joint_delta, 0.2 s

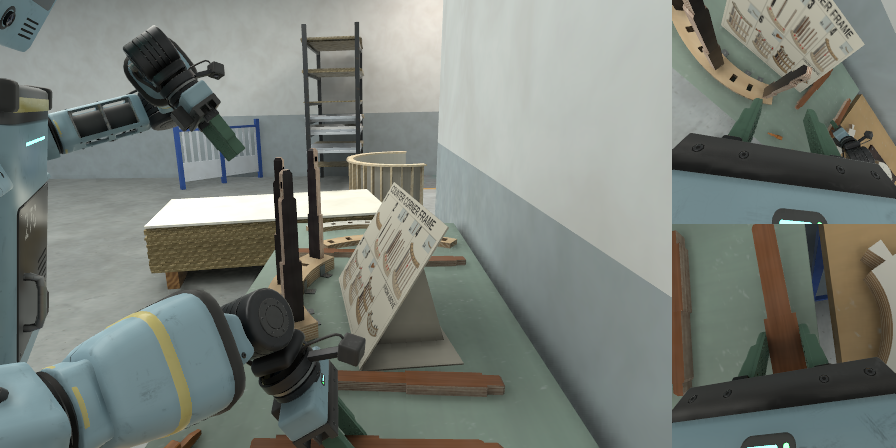R joints 29 71 -36 113 -143 65 68, 451 -461 60, 51 -21 -84, -42 -91 -3, 39. L joints 112 14 -72 111 -108 97 101, 421 -33 387, 55 -21 -81, 4 -96 27, 56. Torso joints 505. Base. Camera 251 -849 471, 40 87 -27, 90 -42 -2

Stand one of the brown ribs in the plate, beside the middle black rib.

R472565511547598407427490 L447549558544552460537500 B500500500
